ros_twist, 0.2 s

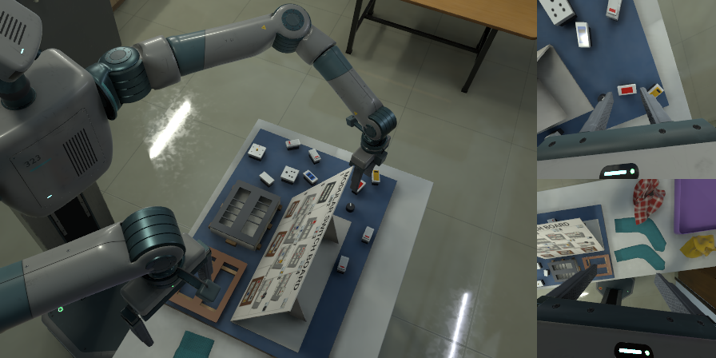R 594 -77 1279, 0 0 -100, 0 -100 0, 128. L 577 629 880, 0 0 -100, 0 100 0, 60. Base. Camera 892 -219 2133, -35 44 -83, 76 65 3

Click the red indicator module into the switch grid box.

right_twist: {linear: {x: 0.002, y: -0.001, z: -0.001}, angular: {x: 0.00, y: 0.00, z: 0.00}}
right_gripper: {position: 0.128}
left_twist: {linear: {x: 0.002, y: 0.000, z: -0.001}, angular: {x: 0.00, y: 0.00, z: 0.00}}
left_gripper: {position: 0.060}
cmd_vel: {linear: {x: 0.000, y: 0.000}, angular: {z: 0.00}}
